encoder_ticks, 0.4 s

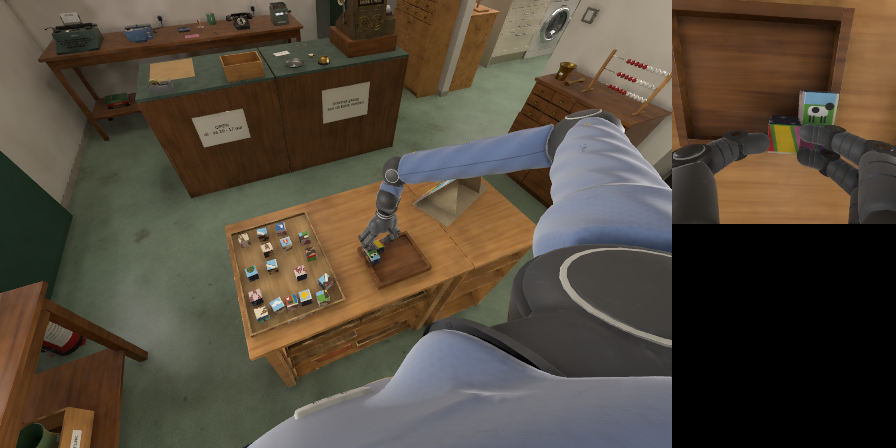R joints 65 64 -100 100 -59 -16 39, 613 -493 58, 1 1 -100, 12 99 1, 32, tips 0 -28 159, 15 27 159, -15 27 160. Torso joints 909. Base. Head -28 50. Camera 124 -46 960, 56 -30 -77, -47 -88 0
2792,2780,913,3182,1378,1867,2486,32,0,-28,159,15,27,159,-15,27,160,909,0,0,2048,1730,2618

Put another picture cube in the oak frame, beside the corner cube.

2792,2779,913,3182,1378,1866,2487,43,0,-33,159,15,33,159,-15,33,159,909,0,0,2048,1731,2618
